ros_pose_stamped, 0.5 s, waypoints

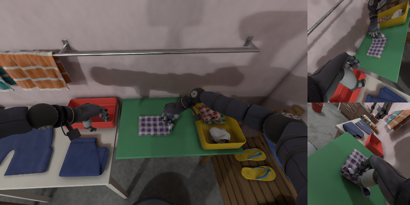R 540 -83 872, 1 7 -100, -5 100 7, 0, tips 16 43 121, 21 57 125, 4 58 125, -12 55 121, -27 57 109. L 439 228 1013, 7 -5 -100, -80 60 -9, 43, tips 15 -18 124, 21 -76 125, 4 -76 125, -13 -76 122, -28 -79 109. Base. Head 0 50. Camera 127 0 1526, 64 0 -77, 0 -100 0
right_pose: {position: {x: 0.5396, y: -0.0835, z: 0.8721}, orientation: {x: -0.026, y: 0.999, z: 0.035, w: 0.004}}
right_gripper: {position: 0.0000}
right_thumb: {thumb_x: 0.0157, thumb_y: 0.0431, thumb_z: 0.1212}
right_index: {index_x: 0.0209, index_y: 0.0571, index_z: 0.1246}
right_middle: {middle_x: 0.0043, middle_y: 0.0580, middle_z: 0.1246}
right_ring: {ring_x: -0.0121, ring_y: 0.0547, ring_z: 0.1215}
right_little: {little_x: -0.0271, little_y: 0.0565, little_z: 0.1090}
left_pose: {position: {x: 0.4385, y: 0.2284, z: 1.0132}, orientation: {x: -0.446, y: 0.894, z: -0.038, w: 0.020}}
left_gripper: {position: 0.0434}
left_thumb: {thumb_x: 0.0146, thumb_y: -0.0176, thumb_z: 0.1242}
left_index: {index_x: 0.0211, index_y: -0.0758, index_z: 0.1253}
left_middle: {middle_x: 0.0039, middle_y: -0.0763, middle_z: 0.1252}
left_ring: {ring_x: -0.0128, ring_y: -0.0761, ring_z: 0.1220}
left_little: {little_x: -0.0276, little_y: -0.0787, little_z: 0.1095}
base: {forward: 0.0000, left: 0.0000, turn_left: 0.000}
head: {pan: 0.000, tilt: 0.874}

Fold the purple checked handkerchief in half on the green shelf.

right_pose: {position: {x: 0.5383, y: -0.0450, z: 0.8843}, orientation: {x: -0.022, y: 0.999, z: -0.036, w: 0.017}}
right_gripper: {position: 0.0004}
right_thumb: {thumb_x: 0.0170, thumb_y: 0.0520, thumb_z: 0.1188}
right_index: {index_x: 0.0206, index_y: 0.0480, index_z: 0.1222}
right_middle: {middle_x: 0.0044, middle_y: 0.0539, middle_z: 0.1228}
right_ring: {ring_x: -0.0121, ring_y: 0.0519, ring_z: 0.1215}
right_little: {little_x: -0.0271, little_y: 0.0544, little_z: 0.1090}
left_pose: {position: {x: 0.4384, y: 0.2285, z: 1.0131}, orientation: {x: -0.446, y: 0.894, z: -0.038, w: 0.020}}
left_gripper: {position: 0.0435}
left_thumb: {thumb_x: 0.0147, thumb_y: -0.0181, thumb_z: 0.1242}
left_index: {index_x: 0.0211, index_y: -0.0757, index_z: 0.1252}
left_middle: {middle_x: 0.0040, middle_y: -0.0759, middle_z: 0.1251}
left_ring: {ring_x: -0.0128, ring_y: -0.0760, ring_z: 0.1220}
left_little: {little_x: -0.0276, little_y: -0.0786, little_z: 0.1095}
head: {pan: 0.002, tilt: 0.874}
